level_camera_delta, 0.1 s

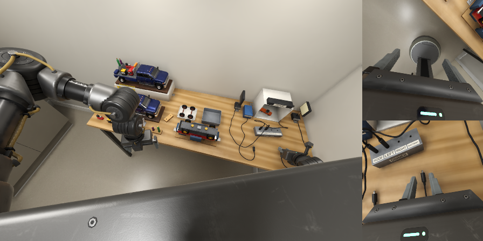R 611 777 284, 14 75 65, 98 0 -22, 32. L -170 586 225, 0 100 0, 99 0 14, 110. Base. Camera 812, 0 85 53, 100 0 0

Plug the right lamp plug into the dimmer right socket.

R502515506504500498500 B500500500
